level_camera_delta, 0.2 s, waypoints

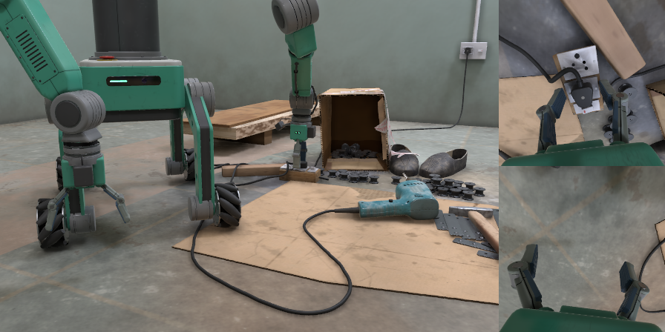R -305 319 823, 0 100 0, 96 0 29, 116. L 166 360 1492, -1 100 2, 38 -1 92, 57. Base. Camera 418, 0 24 97, 100 0 0

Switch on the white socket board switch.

R500500500500500500500 L500497500 B500500500
